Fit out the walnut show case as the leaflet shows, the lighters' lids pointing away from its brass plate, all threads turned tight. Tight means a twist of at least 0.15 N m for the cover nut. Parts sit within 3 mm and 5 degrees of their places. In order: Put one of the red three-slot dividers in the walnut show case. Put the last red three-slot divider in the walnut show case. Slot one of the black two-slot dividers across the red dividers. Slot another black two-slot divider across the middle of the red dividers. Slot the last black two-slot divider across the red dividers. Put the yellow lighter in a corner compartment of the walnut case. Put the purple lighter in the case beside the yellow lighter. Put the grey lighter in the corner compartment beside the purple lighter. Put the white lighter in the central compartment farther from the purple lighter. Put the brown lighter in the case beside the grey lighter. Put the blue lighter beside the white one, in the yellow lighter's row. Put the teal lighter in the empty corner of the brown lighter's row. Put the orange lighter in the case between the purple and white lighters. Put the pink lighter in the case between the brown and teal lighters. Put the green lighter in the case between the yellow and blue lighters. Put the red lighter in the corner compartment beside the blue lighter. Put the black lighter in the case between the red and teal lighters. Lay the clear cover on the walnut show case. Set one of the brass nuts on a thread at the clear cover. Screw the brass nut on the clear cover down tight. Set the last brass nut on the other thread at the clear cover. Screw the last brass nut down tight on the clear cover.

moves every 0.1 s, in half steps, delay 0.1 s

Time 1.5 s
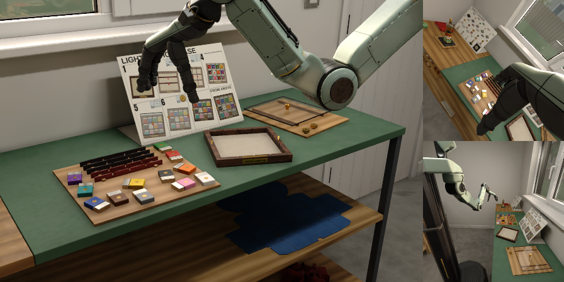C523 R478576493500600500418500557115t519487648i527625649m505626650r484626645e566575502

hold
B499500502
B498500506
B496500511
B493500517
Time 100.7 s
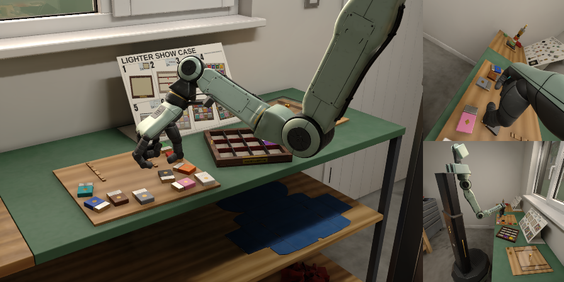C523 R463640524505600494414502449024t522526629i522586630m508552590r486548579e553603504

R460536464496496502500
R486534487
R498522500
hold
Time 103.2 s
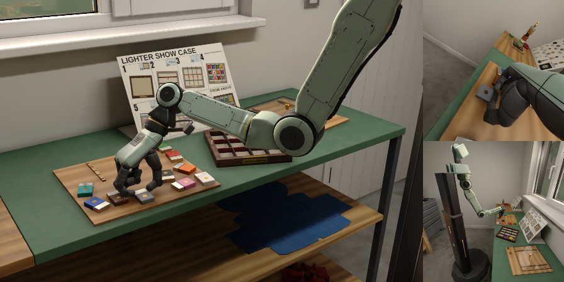C523 R456653517505600493416500446018t523530629i524581631m508552586r486548575e552603502

Rm500500496r500501497
Rm500500496r500501497
R500496500i502482491m500500496r500501497
R502474500
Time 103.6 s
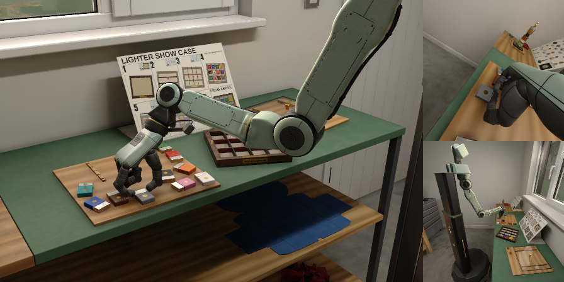C523 R456653517505600493416500446018t522530630i524581631m508552581r486550572e552603502

R507446505502502502500t502519492m500500497r500501497
R533430524504504502500
R563430543504506502500m500501498r500501498
R585450559504510504500
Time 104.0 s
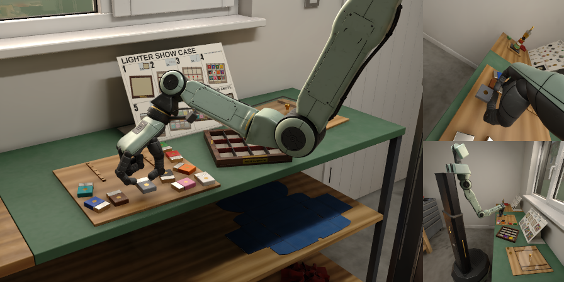C523 R461641521503600495415500448018t523530630i523580631m508552577r486551568e556604502

R597476569506512503500
R603490573508512503500
R603494571508512501500
R601496571508512501500
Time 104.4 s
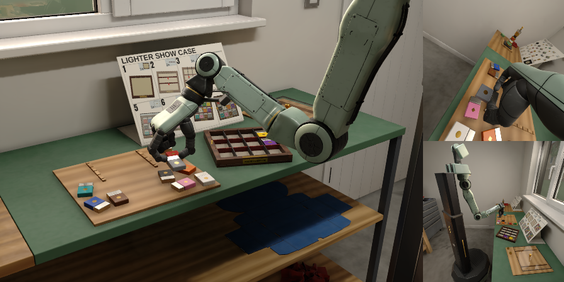C523 R484635538498600501410499457018t523530630i523580631m508553576r486551568e569607500

R601498573510512501500
R603500575510512501500
R603502573510512501500
R601502573510512501500
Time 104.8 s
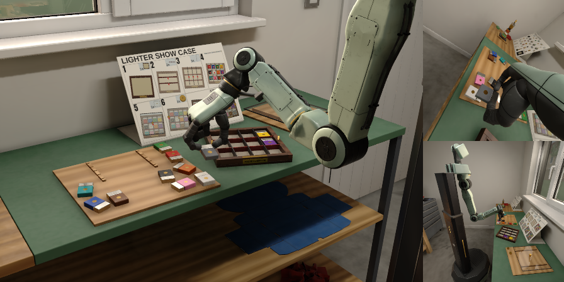C523 R506635554495600508406498465018t523530630i523580631m508553576r486551568e578609497

R601504573510512499500
R603506573510512499500
R603508573510512501500
R601510573510512499500
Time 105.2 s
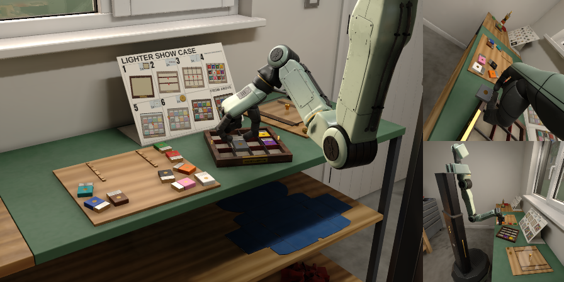C523 R526636568494599514404499473018t523530630i523580631m508553576r486551568e581609497

R599512571510512499500
R590516564508510499500
R574520552508510499500
R546526533
